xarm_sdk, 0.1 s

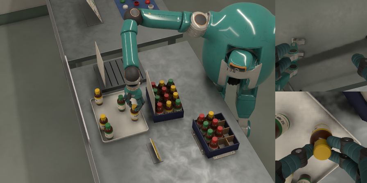R 376 -505 107, 0 -1 -100, 29 96 -1, 16, tips 0 -17 145, 12 16 147, -12 15 147. L 296 483 287, -1 0 -100, 100 9 -1, 90, tips 0 54 146, 12 -53 147, -12 -53 147. Base. Camera 1572 -209 1619, -64 -15 -75, -18 98 -4
right.set_servo_cartesian([376.3, -505.0, 106.8, -179.5, 0.0, 163.2])
right.set_gripper_position(107)
right.move_thumb(0.0, -17.2, 145.2)
right.move_index(11.5, 16.1, 146.6)
right.move_middle(-11.5, 15.5, 146.6)
left.set_servo_cartesian([295.8, 483.0, 286.9, -179.7, 0.0, 95.2])
left.set_gripper_position(607)
left.move_thumb(0.0, 54.4, 145.6)
left.move_index(11.5, -52.7, 146.9)
left.move_middle(-11.5, -52.9, 146.7)
base.move(0.0, 0.0, 0.0)

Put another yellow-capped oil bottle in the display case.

right.set_servo_cartesian([376.3, -505.0, 118.8, -179.5, 0.0, 163.2])
right.set_gripper_position(6)
right.move_thumb(0.0, -5.3, 140.4)
right.move_index(11.5, 7.1, 143.5)
right.move_middle(-11.5, 5.7, 143.6)
left.set_servo_cartesian([295.6, 483.0, 286.9, -179.7, 0.1, 95.2])
